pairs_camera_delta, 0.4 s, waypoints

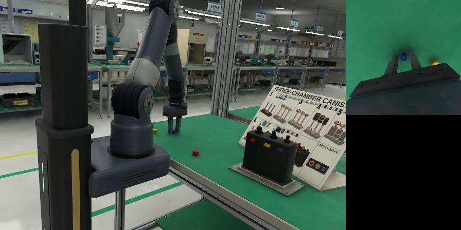R 5 72 1297, -7 97 25, -76 11 -64, 33. Base. Camera 413, 7 -97 -25

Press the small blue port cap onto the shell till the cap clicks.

position x=+0 y=+0 z=+0 rotation rx=+0.3 ry=-0.1 rz=+0.4 grip=-25 | base forward=+0 left=+0 turn_left=+0.0
